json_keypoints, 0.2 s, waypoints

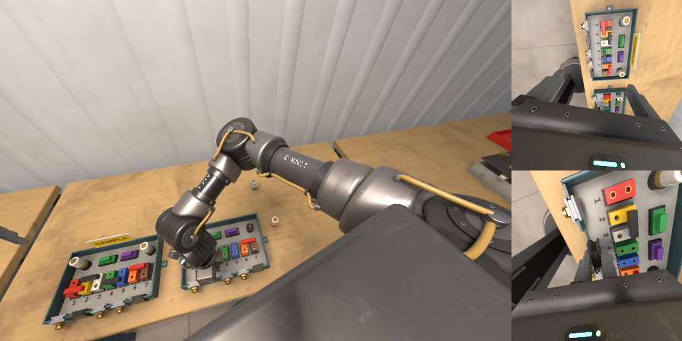R 318 17 100, 0 0 -100, 95 -32 0, 16. L 430 371 373, 0 0 -100, 84 -54 0, 110. Base. Head -28 49. Camera 119 -36 757, 58 -32 -75, -48 -88 0
{"right": {"points": [317.3, 17.4, 220.5, 300.5, 23.0, 100.5, 334.5, 11.5, 100.5]}, "left": {"points": [429.8, 371.0, 492.7, 484.5, 335.9, 372.7, 375.1, 406.2, 372.7]}, "base": [0.0, 0.0, 0.000], "head": [-0.497, 0.851]}

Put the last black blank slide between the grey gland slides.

{"right": {"points": [304.2, 37.4, 209.4, 294.8, 39.9, 89.3, 314.1, 34.6, 89.4]}, "left": {"points": [429.9, 370.2, 492.8, 484.6, 335.1, 372.8, 375.2, 405.4, 372.8]}}
